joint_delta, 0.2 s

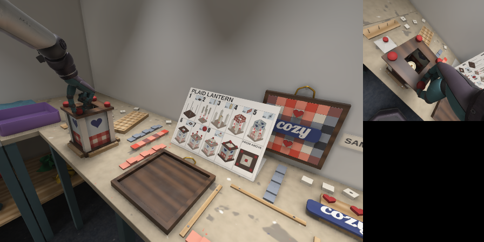R joints -48 30 -4 86 -10 45 34, 452 383 213, -26 -7 -96, 92 29 -27, 11, tips 15 28 124, 16 63 126, 6 44 63, -10 43 56, -22 41 51. Torso joints 676. Base. Camera 265 -339 466, 67 62 -41, 69 -72 4

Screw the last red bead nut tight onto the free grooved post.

R372537367457473629906489t503513496i501486495m500500500r499500500l500500500 B500500500
